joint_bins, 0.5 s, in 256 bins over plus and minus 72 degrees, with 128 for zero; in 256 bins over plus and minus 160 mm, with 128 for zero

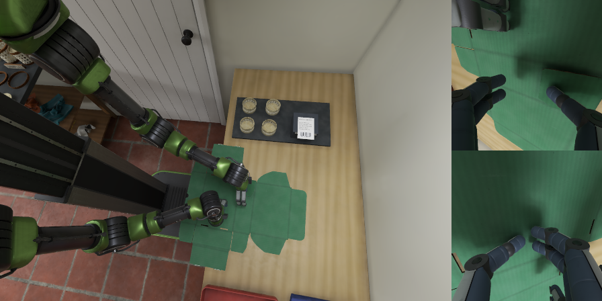R joints -27 2 83 -20 -90 -61, 445 -35 821, 9 34 -94, -2 94 34, 8, tips 0 -11 144, 12 14 146, -12 14 146. L joints -19 12 74 -15 -83 -69, 535 31 844, 12 -46 -88, 7 89 -45, 57, tips 0 37 144, 12 -37 147, -12 -37 147. Torso joints 753. Base. Camera 565 -127 1881, -13 33 -93, 99 15 -9

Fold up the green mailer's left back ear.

128 128 128 128 128 128 82 128 125 127 128 128 128 128 128 128 138 120 152 132 118 115 122 128 130 129 128 128 128 128 128 128 128 128 128 128
